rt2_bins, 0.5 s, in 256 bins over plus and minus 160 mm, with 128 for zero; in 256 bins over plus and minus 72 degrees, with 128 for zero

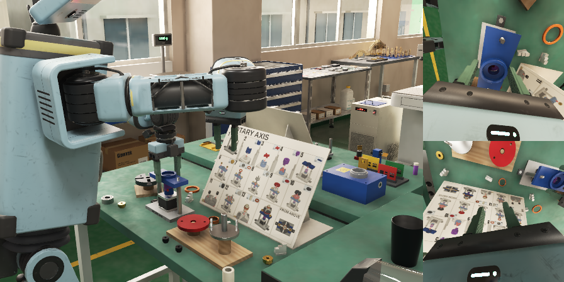R 453 -202 258, 1 0 -100, -42 91 0, 40. L 375 -2 127, 0 -1 -100, 100 -1 0, 65. Base. Camera -389 -1135 643, 62 73 -28, 76 -65 -2

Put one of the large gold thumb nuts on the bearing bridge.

0 128 128 128 128 128 128 162 103 159 157 129 129 185 134 128 128 128
